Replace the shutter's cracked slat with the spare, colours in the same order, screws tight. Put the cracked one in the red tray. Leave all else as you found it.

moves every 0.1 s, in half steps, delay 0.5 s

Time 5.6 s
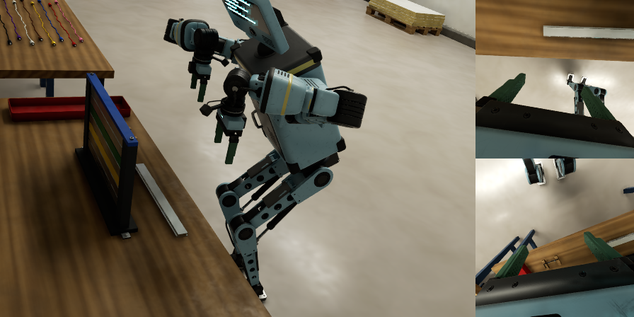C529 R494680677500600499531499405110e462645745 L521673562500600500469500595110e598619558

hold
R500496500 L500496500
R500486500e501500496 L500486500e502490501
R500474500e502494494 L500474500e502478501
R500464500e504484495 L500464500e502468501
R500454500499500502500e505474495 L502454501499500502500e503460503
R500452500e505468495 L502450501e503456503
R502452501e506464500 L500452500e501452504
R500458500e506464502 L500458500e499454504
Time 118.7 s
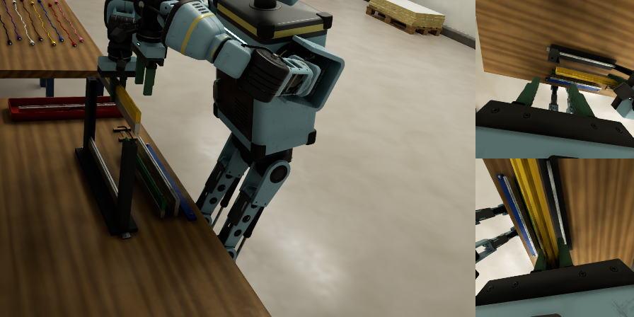C529 R436659585500600500412500452014e434593661 L461626541500600500452500588058e531591513

hold
hold
hold
R499508502
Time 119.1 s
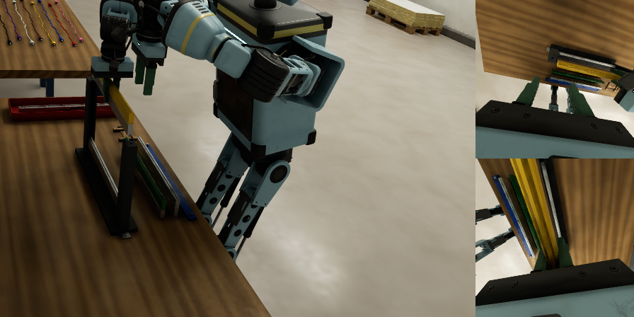C529 R433659584500600500412500452014e435594660 L462626541499600500452500588058e531591513

R499516502
R499520502
R500518500
R500518500
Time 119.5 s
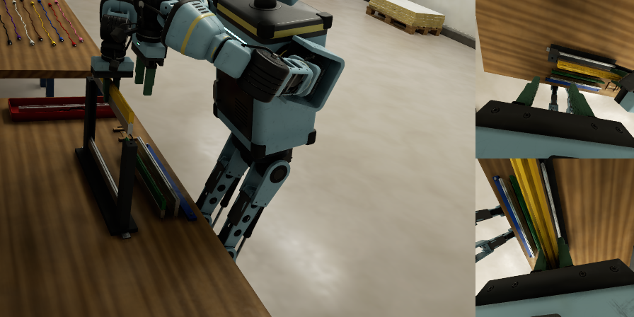C529 R433659584500600499412500452014e435594660 L461626541499600500452500588058e531591513

R501518498500500500500
R500512500
hold
hold
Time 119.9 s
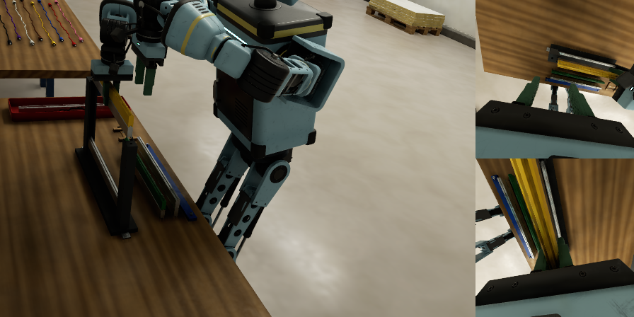C529 R433662584500600499412500452014e434595660 L461626541499600500452500588058e531591513

hold
hold
R500516500
R500540500
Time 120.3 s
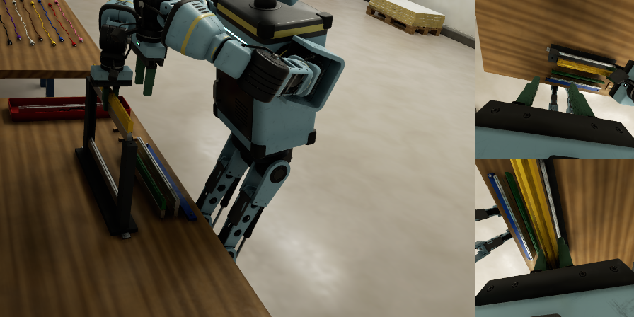C529 R433666584500600500412500452014e434597660 L461626541499600500452500588058e531591513

R500568500
R500586500
R500596500
R500598500
R500598500
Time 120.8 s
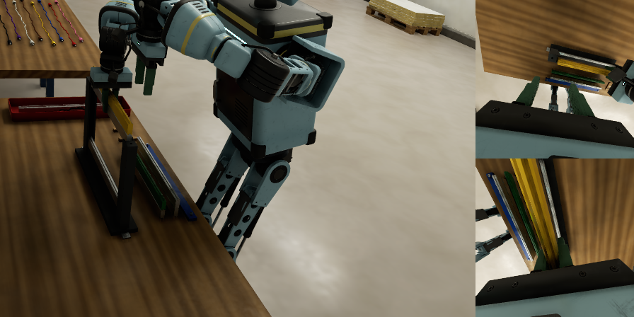C529 R433669584500600500412500452014e434598660 L462626541499600500452500588058e531591513

R500594500
R500582500
R502566501500502500500
R500544500
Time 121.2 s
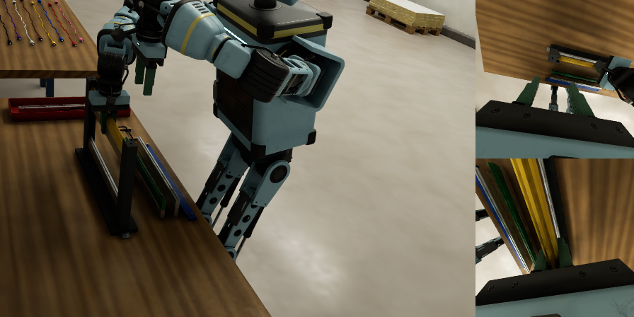C529 R433685584500600500412500452014e434608658 L461626541499600500452500588058e531591513

R500526500
R500520500
R500518500
hold
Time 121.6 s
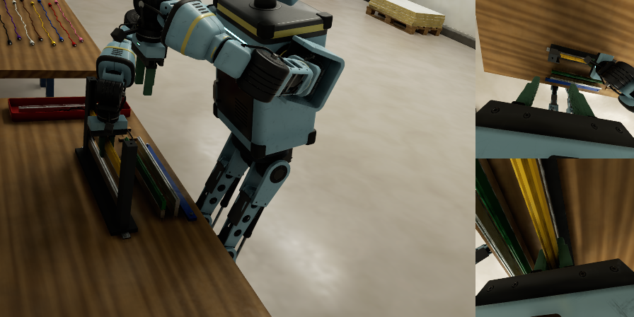C529 R433708584500600500412500452014e437621655 L461626541499600500452500588058e531591513

hold
hold
R501502502500502500512
R499500502e499492498
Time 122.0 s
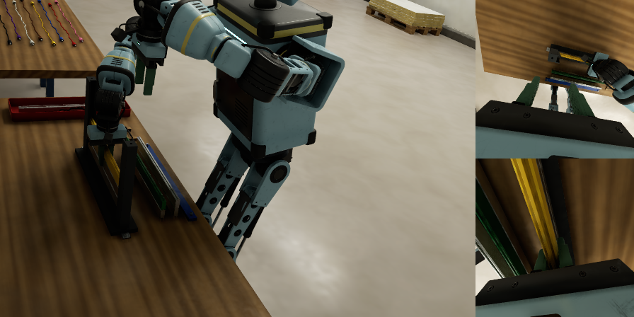C529 R433715584500600500413500452014e439626653 L462626541499600500452500588058e531591513

R499498502
R501492498500500500500
R500478500
R500456500
R500428500
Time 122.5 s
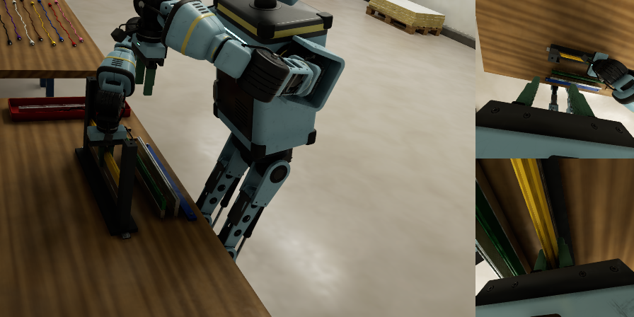C529 R433715584500600499413500452015e439627653 L462626541499600500452500588058e531591513

R502412501
R507416504
R518432509
R538460521
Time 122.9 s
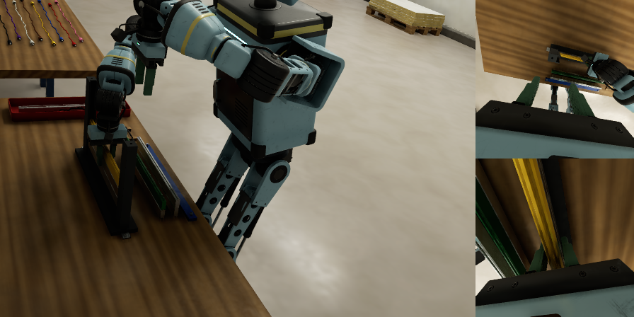C529 R433713584500600500412500452026e438624653 L461626541499600500452500588058e531591513

R558480531
R576496540
R583506544
R577528542502500501500e498496506
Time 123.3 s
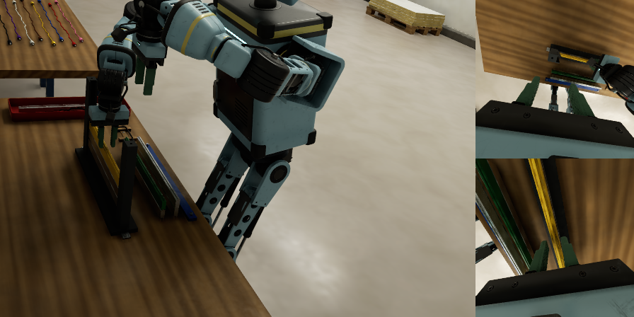C529 R433696584500600499412499452026e435613656 L462626541499600500452500588058e531591513

R565550535
R547572524500500500500
R531586517
R514576508
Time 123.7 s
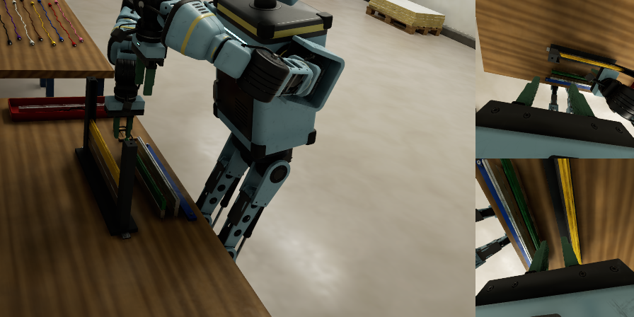C529 R446690591500600499412500452026e432607662 L461626541499600500452500588058e531591513

R504554501
R500528500
hold
hold
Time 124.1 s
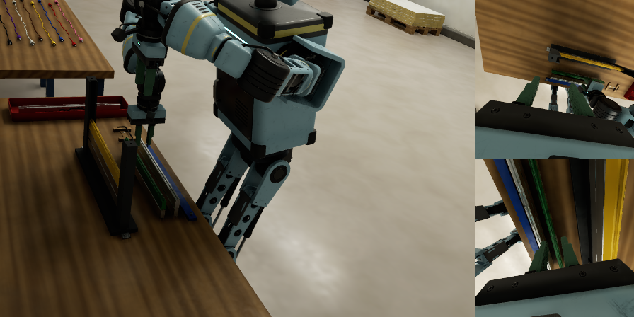C529 R459698598500600500412500452026e432610661 L462626541499600500452500588058e531591513

R500500500
hold
hold
R500516500
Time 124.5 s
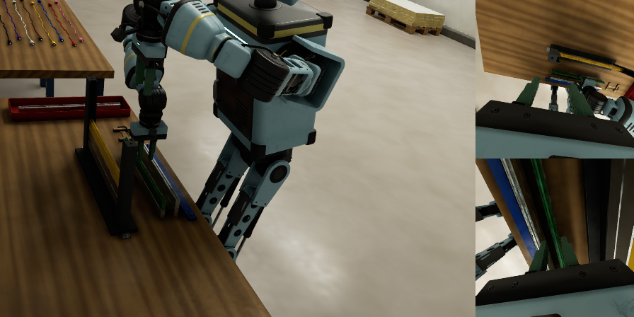C529 R462712600500600500412500452026e434619660 L461626541499600500452500588058e531591513

R500536500
R500558500
R498572499
R500572500
R500562500e516536488
R500546500
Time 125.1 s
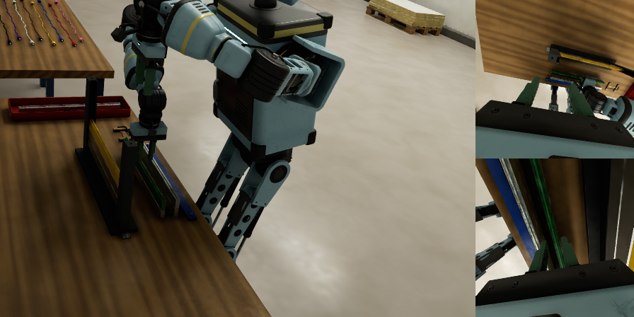C529 R462714600500600500412500452026e434619660 L462626541499600500452500588058e531591513

R500530500
R499514502
R500504500
hold
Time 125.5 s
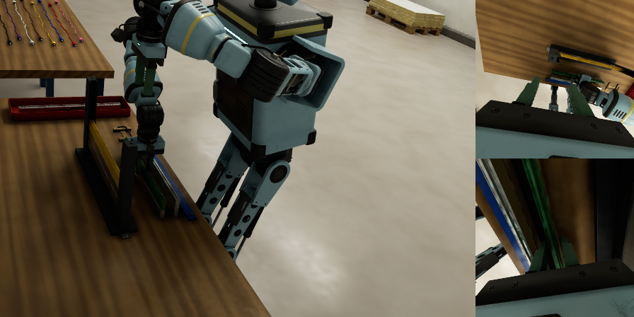C529 R462728600500600500412500452026e437629658 L461626541499600500452500588058e531591513

hold
R500498500500500500474
hold
hold
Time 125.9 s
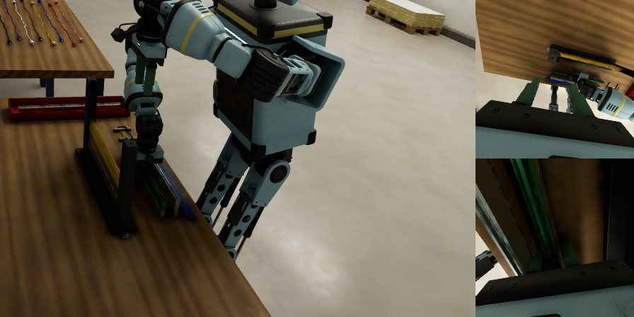C529 R462736600500600500412500452026e439634656 L462626541499600500452500588058e531591513

hold
hold
hold
R498484499
R498464499
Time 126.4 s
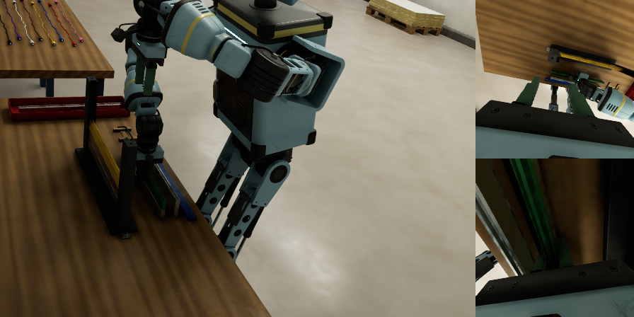C529 R462736600500600500412500452014e439634656 L461626541499600500452500588058e531591513

R497444497
R493428496
R488412492
R486406492
R488402490
R488400492e489434511
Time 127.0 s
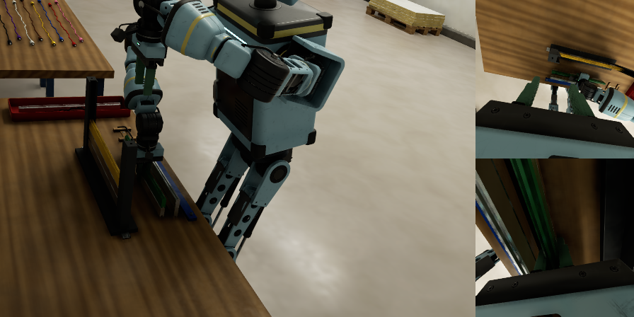C529 R462732600500600500412500452014e438631657 L461626541499600500452500588058e531591513

R486402492e492436512
R486402492e494442513
R486400492e496444513
R486402492e498446514
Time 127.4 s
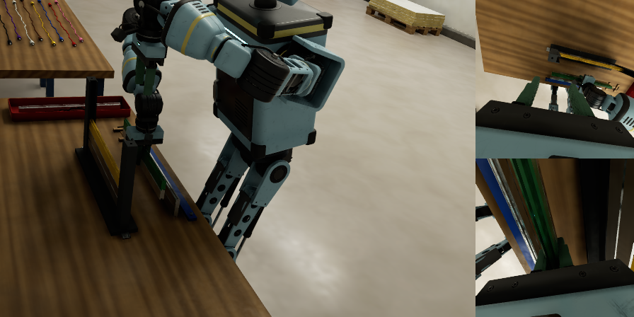C529 R459714598500600500412500452014e434620660 L461626541499600500452500588058e531591513

R480402488e503450513
R473406486e506454510
R462412479e505462504
R451426474501500498500e507474498
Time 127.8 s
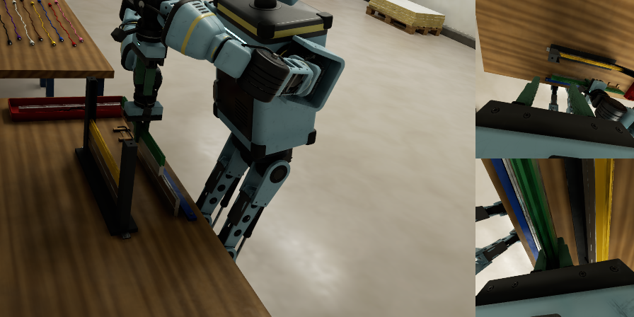C529 R457695597500600500412500452014e432606663 L462626541499600500452500588058e531591513

R439446466e508488488
R432464462e510498478
R444494470500500500500e507512475
R457500476
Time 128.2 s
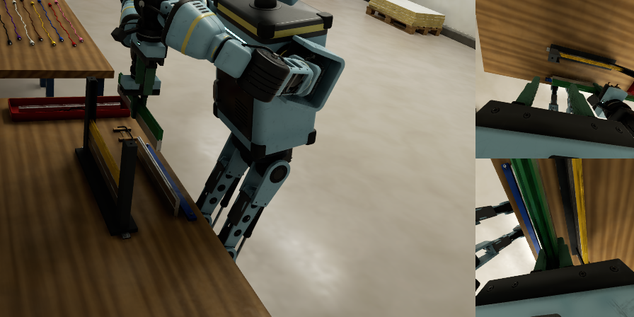C529 R452671594499600500412499452014e432594665 L462625541499600500452500588058e531591513

R477504487
hold
hold
hold
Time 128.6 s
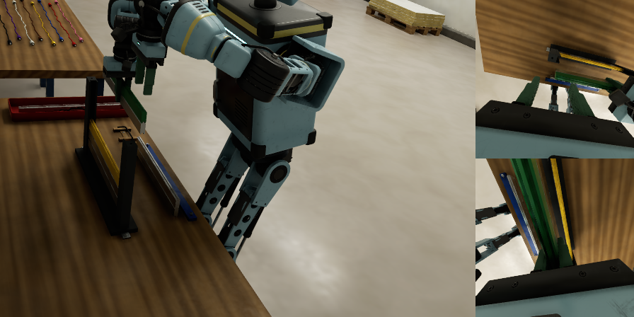C529 R439659587500600500412500452014e434592663 L462626541500600500452500588058e531591513

hold
hold
hold
R500506500
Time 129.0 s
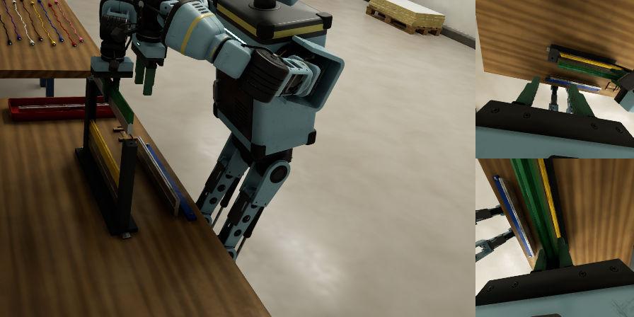C529 R433659583500600500412500452014e435593660 L461626541499600500452500588058e531591513

R500516500
R500520500
R500520500
R500518500
R502516501
hold
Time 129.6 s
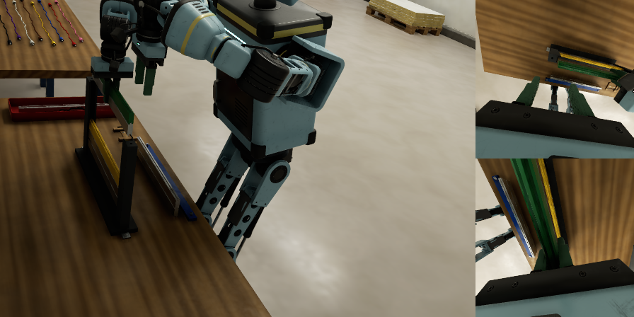C529 R433660584500600500412500452014e435594660 L461626541499600500452500588058e531591513

R500502500
hold
hold
hold
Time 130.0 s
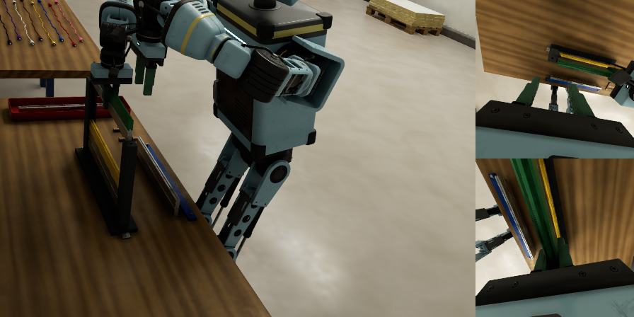C529 R433664584500600500412500452014e434596659 L461626541499600500452500588058e531591513

R500520500
R500548500
R500576500
R500594500
R500596500
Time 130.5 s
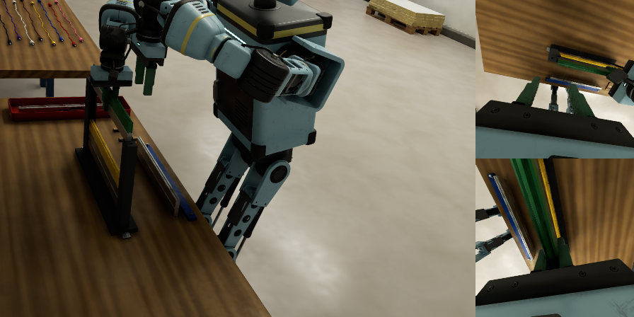C529 R433666583500600500412500452014e434597659 L461626541499600500452500588058e531591513

R500584500
R500558500
R499536502
R502522501
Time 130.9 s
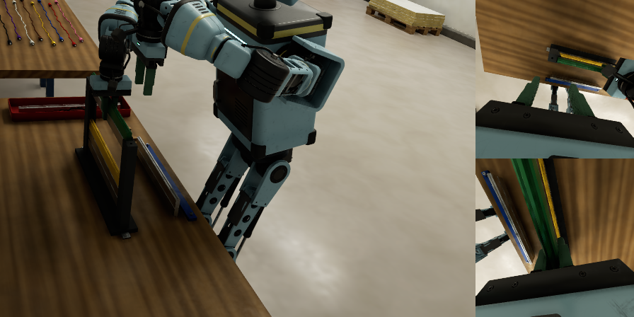C529 R433673583500600500413500452014e434603658 L461626541499600500452500588058e531591513

R500518500
R500510500
hold
hold
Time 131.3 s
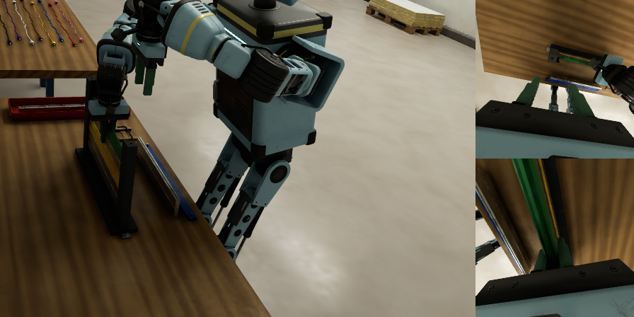C529 R433693584500600500413500451014e435613656 L461626541499600500452500588058e531591513

R500502500502500501512
R500500500
hold
R500494500
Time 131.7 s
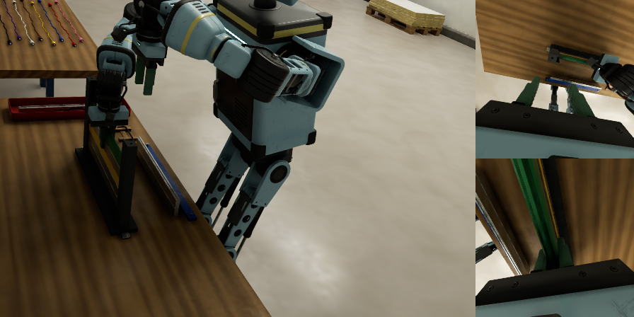C529 R433698583500600499413500452014e435616656 L462626541499600500452500588058e531591513

R500476500
R500454500
R500428500e495450509
R502410501
R507414504
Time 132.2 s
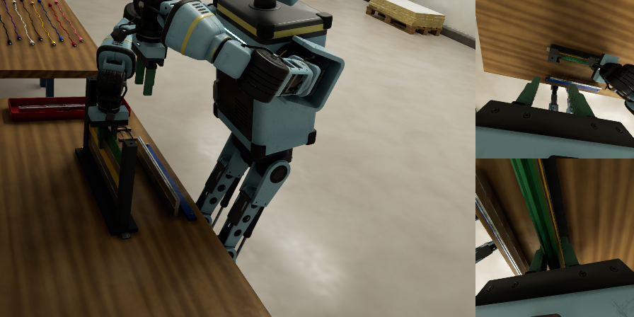C529 R433698583500600500413500451026e435616656 L461626541500600500452500588058e531591513

R518434511
R540458521
R559480533
R577494542
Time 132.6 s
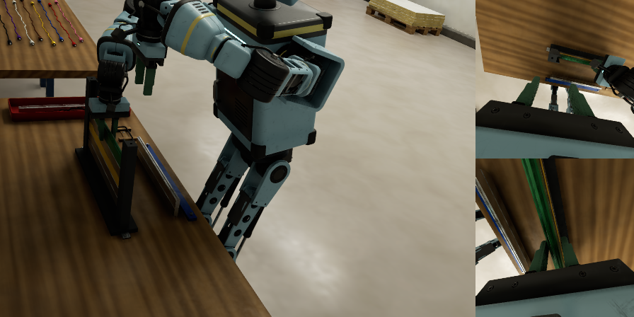C529 R433688583500600500413500451026e435609657 L461626541499600500452500588058e531591513

R587500547
R588512548500500500500
R585528546e501492504
R574552539500500500500
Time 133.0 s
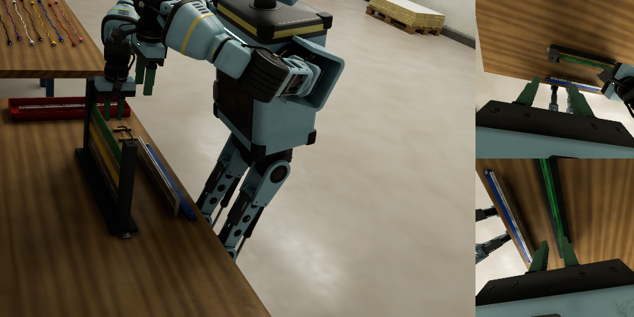C529 R437674586500600500412500452026e433600661 L461626541499600500452500588058e531591513

R558570531
R544590523
R529598514
R518600509
